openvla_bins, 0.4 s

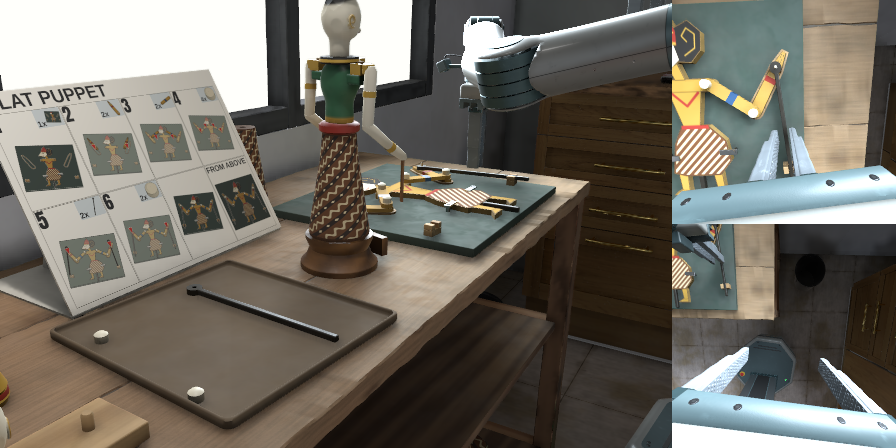R 640 -368 1394, 0 95 31, 65 -24 73, 128. L 296 -134 1415, 0 95 31, 45 -28 85, 20. Base. Camera 365, 0 -95 -31

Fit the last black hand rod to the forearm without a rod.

128 128 128 128 128 128 255 137 126 64 129 137 131 40 128 128 128
